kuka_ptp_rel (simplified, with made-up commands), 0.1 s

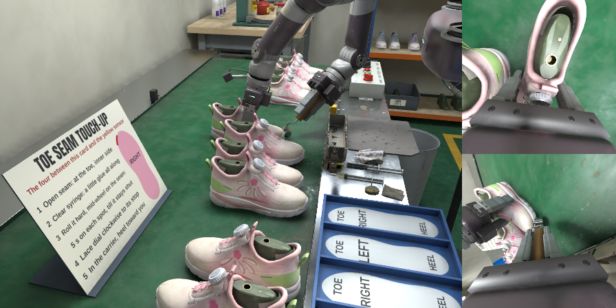R joints 7 42 79 57 -58 -45 -86, 434 -102 61, 48 55 -68, -46 -51 -73, 22. L joints -23 83 16 41 -16 32 -133, 572 -1 38, 21 7 -98, 20 -98 -3, 68. Torso joints 852. Base. Camera 149 1018 512, 38 -80 -46, -91 -42 0

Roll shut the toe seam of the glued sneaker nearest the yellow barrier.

R: PTP_REL {A1 -0.03, A2 -0.06, A3 0.05, A4 0.03, A5 0.05, A6 0.00, A7 -0.03}
R: GRIP(12.2)
L: PTP_REL {A1 0.01, A2 -0.10, A3 0.07, A4 0.09, A5 -0.02, A6 -0.07, A7 0.01}
L: GRIP(57.7)
